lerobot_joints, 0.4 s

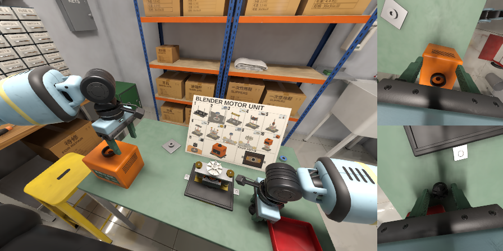R joints 113 44 -113 122 75 -70 -3, 387 -187 819, 0 0 -100, 100 -10 0, 48. L joints 125 61 -92 116 98 -94 -42, 441 298 1010, -1 0 -100, -99 12 1, 73. Torso joints 426. Base. Head 12 40. Camera 187 17 1344, 75 15 -64, 20 -98 0
{"right_j1.pos": 112.6, "right_j2.pos": 44.3, "right_j3.pos": -113.4, "right_j4.pos": 122.4, "right_j5.pos": 75.0, "right_j6.pos": -70.4, "right_j7.pos": -3.4, "right_grip.pos": 44, "left_j1.pos": 125.2, "left_j2.pos": 61.3, "left_j3.pos": -92.3, "left_j4.pos": 115.7, "left_j5.pos": 98.0, "left_j6.pos": -94.5, "left_j7.pos": -42.1, "left_grip.pos": 66, "t1.pos": 425.8, "forward.pos": 0.0, "left.pos": 0.0, "turn_left.pos": 0.0, "pan.pos": 11.5, "tilt.pos": 39.9}

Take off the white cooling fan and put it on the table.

{"right_j1.pos": 112.7, "right_j2.pos": 44.4, "right_j3.pos": -113.3, "right_j4.pos": 122.5, "right_j5.pos": 75.0, "right_j6.pos": -70.4, "right_j7.pos": -3.4, "right_grip.pos": 44, "left_j1.pos": 125.5, "left_j2.pos": 46.3, "left_j3.pos": -93.4, "left_j4.pos": 114.7, "left_j5.pos": 99.1, "left_j6.pos": -91.2, "left_j7.pos": -28.5, "left_grip.pos": 66, "t1.pos": 425.5, "forward.pos": -0.2, "left.pos": -0.1, "turn_left.pos": 0.0, "pan.pos": 11.5, "tilt.pos": 39.9}
